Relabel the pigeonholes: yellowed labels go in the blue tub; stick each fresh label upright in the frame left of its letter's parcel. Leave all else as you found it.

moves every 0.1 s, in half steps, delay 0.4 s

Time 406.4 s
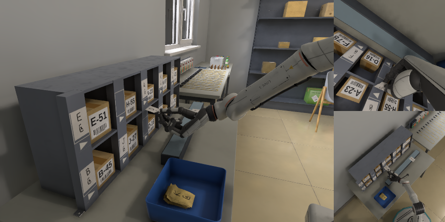C521 R497580448408478532475596493000t521556676i534574678m509575678r486557591l470556583e614497362

R495506503491500482500
R494506501491500482500
R496508502493500481500
R496508502493500481500
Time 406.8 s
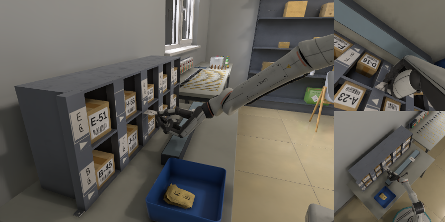C521 R495583449406492532487599489000t521556676i534574678m509575678r486557591l470556583e614497361

R496508502493500481500
R496508500491500482500
R496506500491500482500
R496506502493502481500
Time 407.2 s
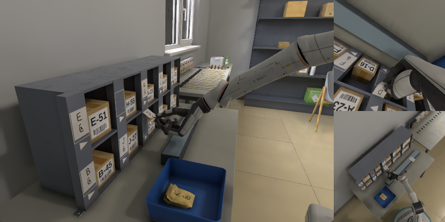C521 R494586449406507532502599483000t521556676i534574678m509575678r486557591l470556583e612497362

R496508502492502479500
R494508501490500474500
R492508502487498468500
R492508502486500467500
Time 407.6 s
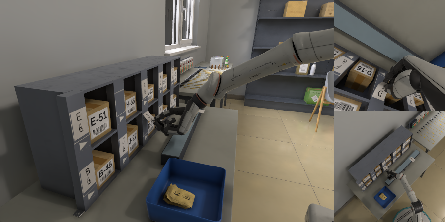C521 R493588449408523532516596478000t521556676i534574678m509575678r486557591l470556583e610498363

R492504502487500468500
R487502504491500476500
R481504507495500485500
R481508507499500498500
